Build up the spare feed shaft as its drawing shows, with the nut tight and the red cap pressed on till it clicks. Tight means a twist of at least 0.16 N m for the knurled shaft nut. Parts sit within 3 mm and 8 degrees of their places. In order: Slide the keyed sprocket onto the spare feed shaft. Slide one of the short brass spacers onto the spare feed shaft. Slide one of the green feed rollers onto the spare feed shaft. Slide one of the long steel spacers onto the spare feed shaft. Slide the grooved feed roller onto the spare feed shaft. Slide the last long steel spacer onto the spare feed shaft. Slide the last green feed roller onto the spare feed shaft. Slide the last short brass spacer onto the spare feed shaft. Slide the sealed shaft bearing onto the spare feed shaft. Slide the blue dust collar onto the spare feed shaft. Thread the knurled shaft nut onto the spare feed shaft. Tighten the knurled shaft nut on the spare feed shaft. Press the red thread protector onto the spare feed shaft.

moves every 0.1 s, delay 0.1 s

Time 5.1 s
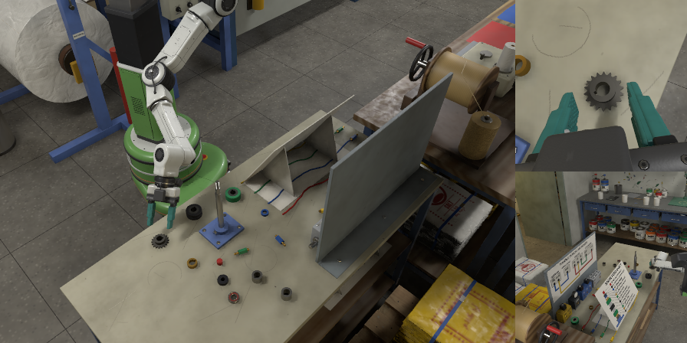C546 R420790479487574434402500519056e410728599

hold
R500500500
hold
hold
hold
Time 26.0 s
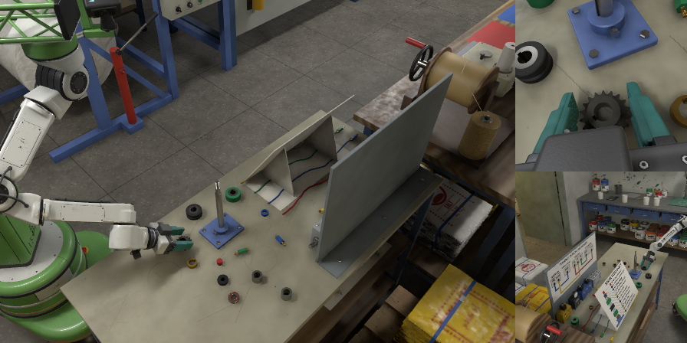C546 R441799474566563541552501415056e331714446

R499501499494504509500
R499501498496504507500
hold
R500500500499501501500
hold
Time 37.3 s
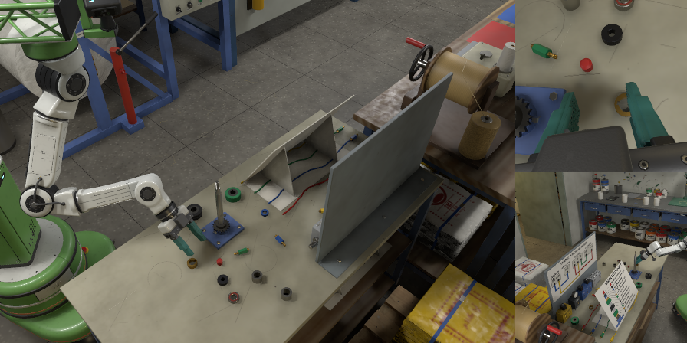C546 R450788458555574461442500418053e333756482

R483507500500513501500
R491509497499509501500
hold
R499502499500501500500
hold
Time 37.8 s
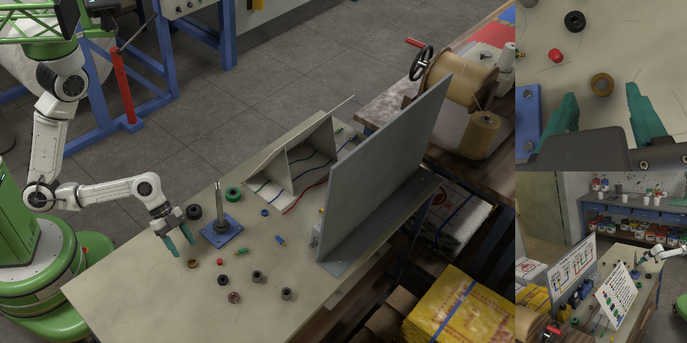C546 R444791457548574452429500429053e332758487

hold
hold
R504506496
R509513492
R512517490
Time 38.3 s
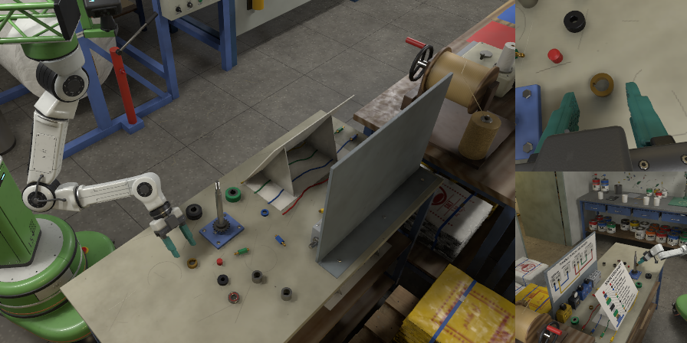C546 R444793456548574452429500429053e334759487

R512517489
R510515490
R507511492500500500460
R504506496500500500460
R502503498500500500460
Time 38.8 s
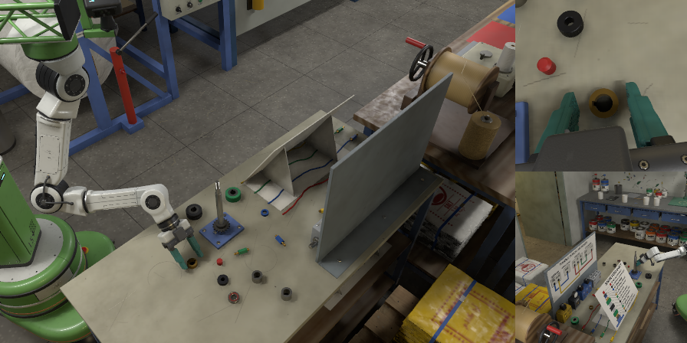C546 R450800451547574452429500429053e338760488

hold
R500500500500500500460
R500499500500500500460
R500499500500500500467
hold
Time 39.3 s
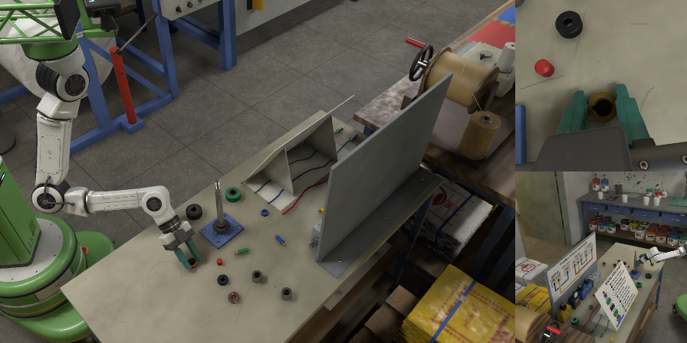C546 R450801451548574452429500429032e338761488

hold
hold
R501487501500498499500
R502474502500496499500
R503461504500491500500
R504456506500486501500
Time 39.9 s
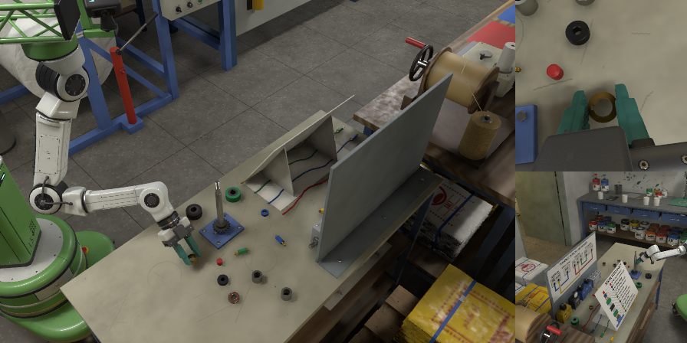C546 R451792452551574455434500425031e337758484

R505455508500482500500
R506459508500481500500
R506462508500480500500
R506464509500480500500
R505466509500481499500
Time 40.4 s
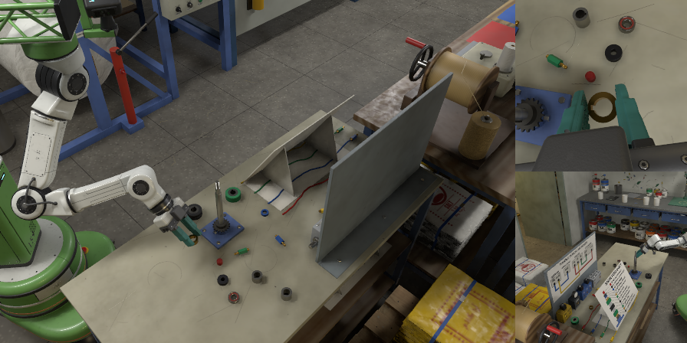C546 R453771456562574474462500407031e334745467

R505468509500481500500
R505469508500481500500
R505469509501480500500e498458469
R504470509501480500500e498456471
R504470509500481500500e500456473
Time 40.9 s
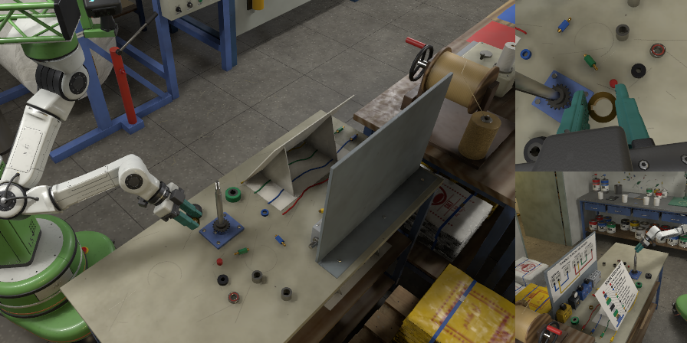C546 R456755461567574498496500400031e333726452

R504471509500481500500
R505471510500481500500
R505472511500481500500
R506474512501481500500
R507476514501480500500
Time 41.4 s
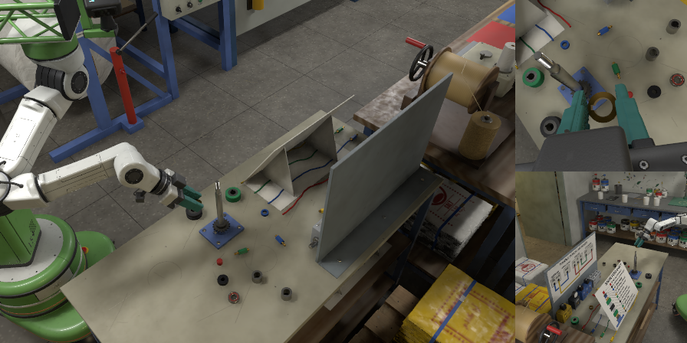C546 R459740466564574520530500405031e336704441

R508478517500480500500
R511485521500481500500e523476490
R514492525500481500500e528486492
R516495527500481500500e532490493
R516495527501481500500
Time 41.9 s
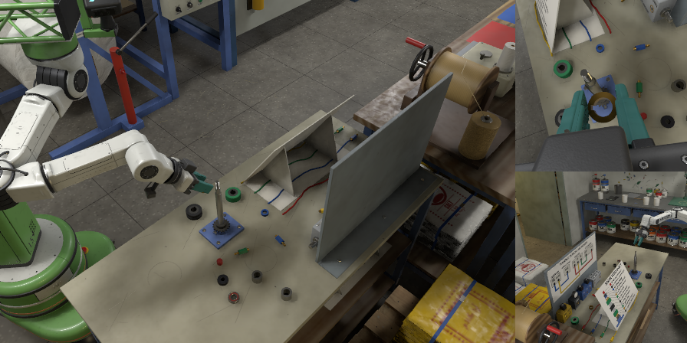C546 R465734477554574541561500421031e349693436

R515495526501482500500
R514498523500484500500
R510506516500488500500
R505512509500493500500
R502510504
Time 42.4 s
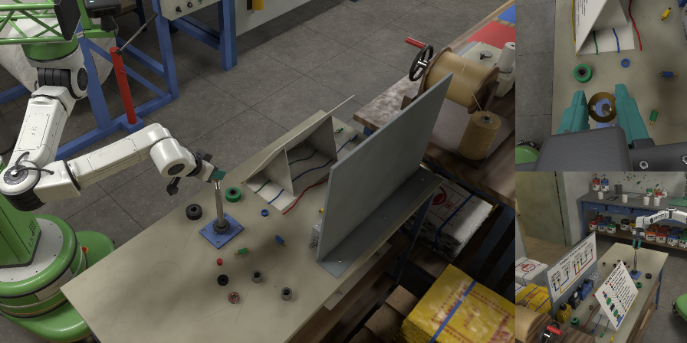C546 R471735487542574553579500438031e363694435

hold
R500500500
hold
hold
R500509499e500503501
R500518498e498506501
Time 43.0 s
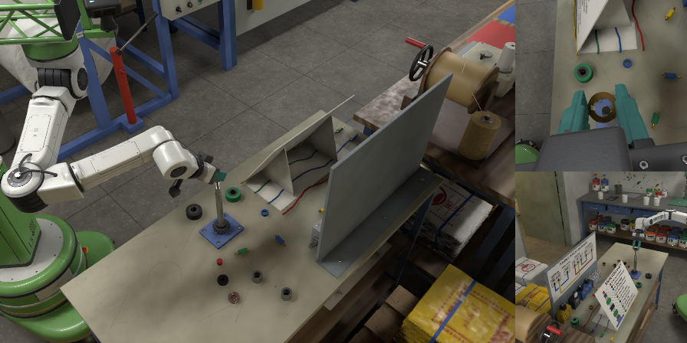C546 R471737488542574553579500438031e363695436

R500524499
R499524499
R499521500
R500517500
R500509500
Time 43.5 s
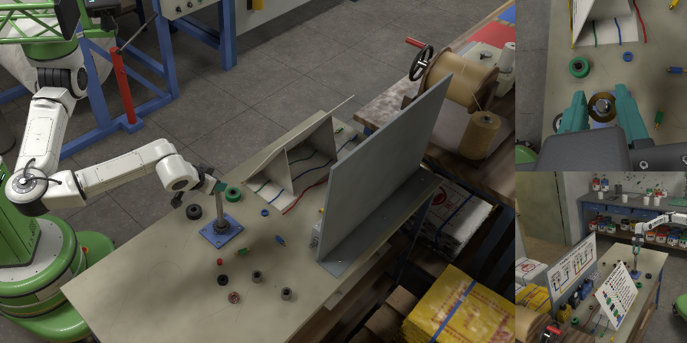C546 R471749487542574553579500438031e362701437

R500503500
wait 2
R500500500
R500501500
R500503500500501500500
R500504500
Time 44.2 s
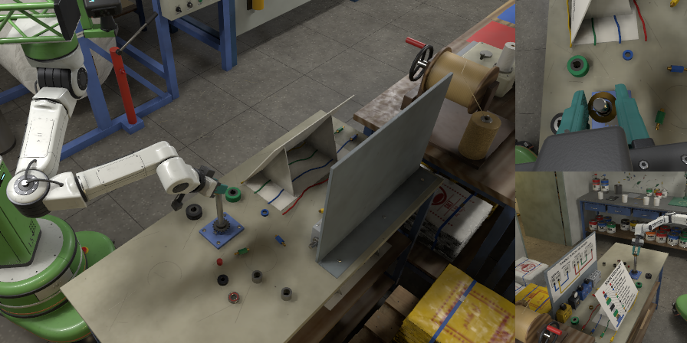C546 R471750487542574553579500438031e362702437

R500505500
R500505500
R499506500
R499506500
R500506500
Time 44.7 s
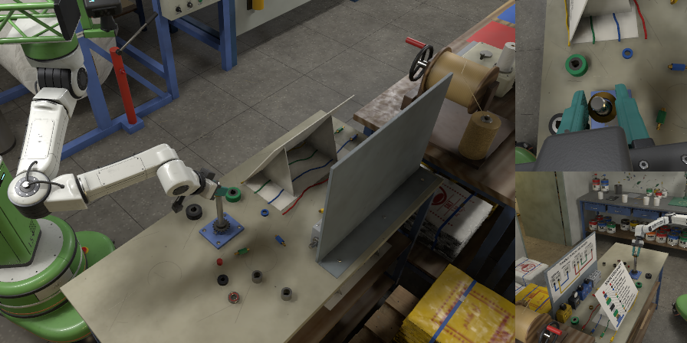C546 R471753487542574553578500438031e362704438

R500505500
R500504500
R500502500
hold
hold
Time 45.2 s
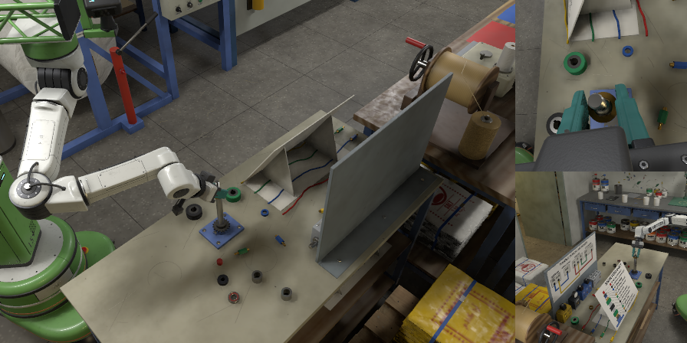C546 R471755487542574553578500438031e362705438

R500508500e500500500
R500516500
R500521500
R500521500
R500521500
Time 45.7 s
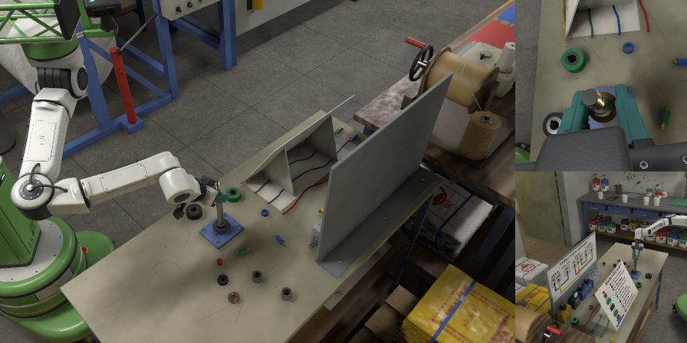C546 R471762487542574553578500438031e362709439

R500520500
R500520500
R500520500
R500521500
R500521500
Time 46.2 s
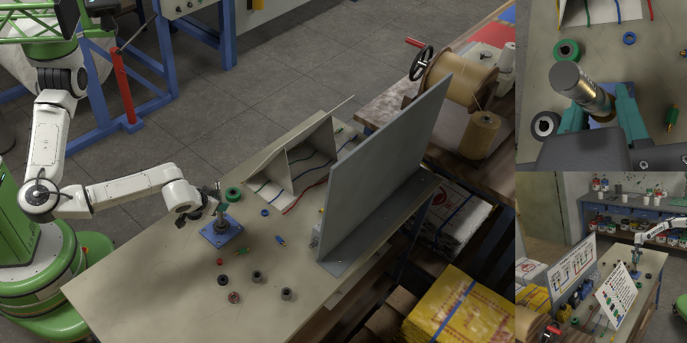C546 R471772487542574553578500438031e363715442

R500520500e502509504
R500520500e502507503
R500520500
R500520500
R500519500
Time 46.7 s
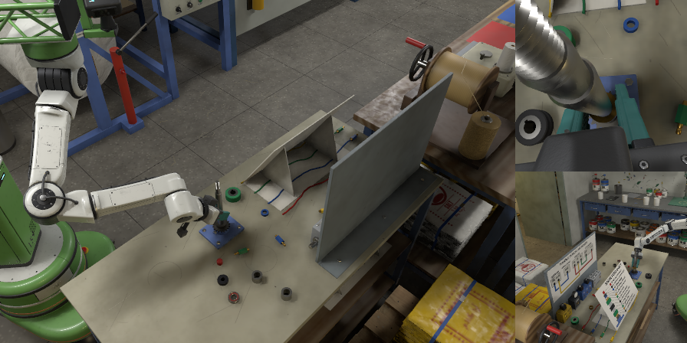C546 R471783487542574553578500438031e364720444

R500517500500500500515
R500510500
R500504500
hold
hold
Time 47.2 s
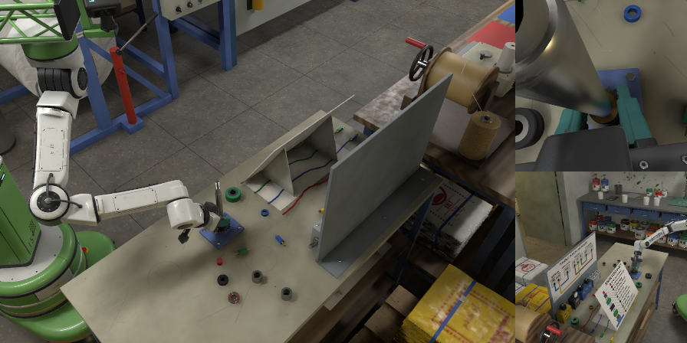C546 R471789487542574553578500438044e364723445

hold
hold
hold
R492496492500500500530
R483491485500501500500
R470488483500503500500e465489496
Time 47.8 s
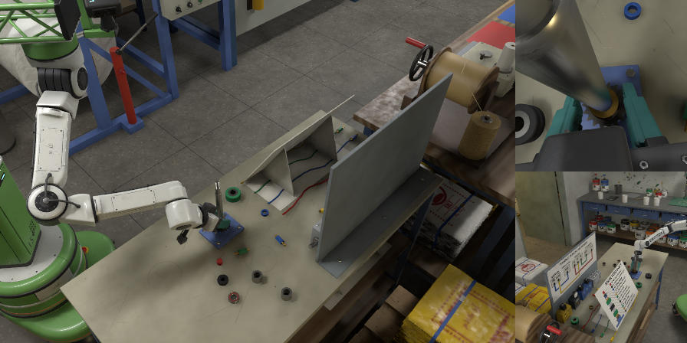C546 R468788484542574553578500437050e360721444

R462488490500506500500e455490499
R460493507500510500500e449500507
R464499527500512500500e451516517
R473502542500514500500e459533529
R484502547500515500500e469546539
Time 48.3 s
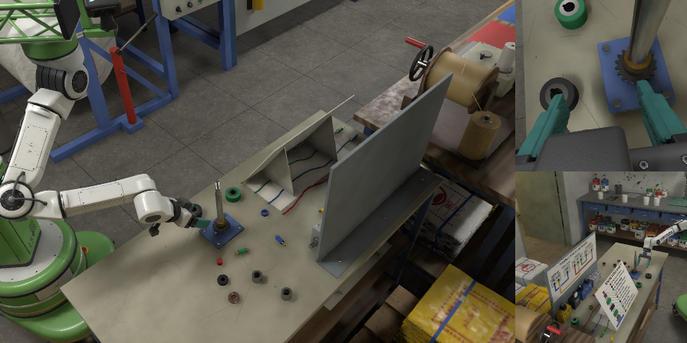C546 R450785491551574544565500424076e336726450

R500502549500515500500e488554545
R515503547500514500500e506556547
R529502542500514500500
R537502535500514500500
R540504529500513500500
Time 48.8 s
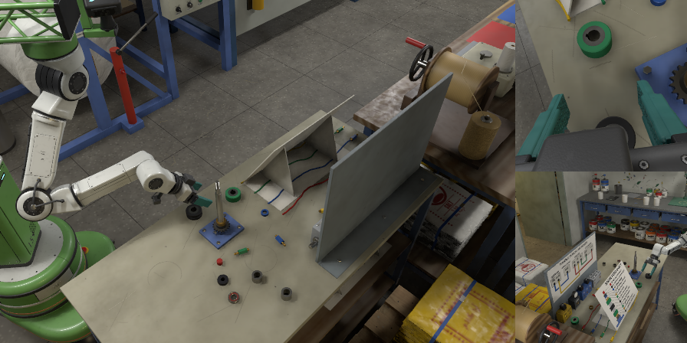C546 R458786514561574530544501410076e341752473

R537507524499511500500e535534542
R529508517499508500500
R520509510
R510506503
R503502501500501499500
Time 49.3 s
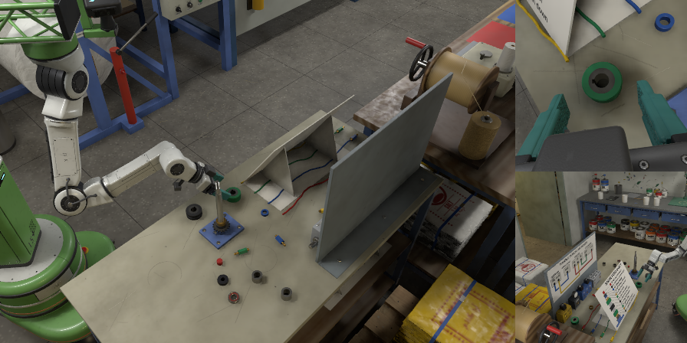C546 R471790522563574522533500406076e354763487

hold
R500500500500500500500
hold
hold
R505506502
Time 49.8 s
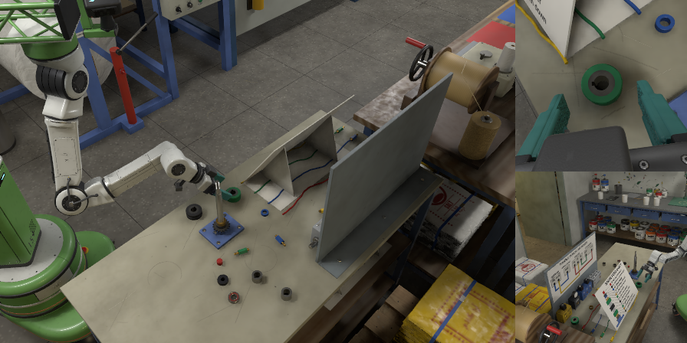C546 R472790522564574522533500405076e353763488

R511512505
R515516506
R515517505
R513515505
R510511504500500500460e507505512
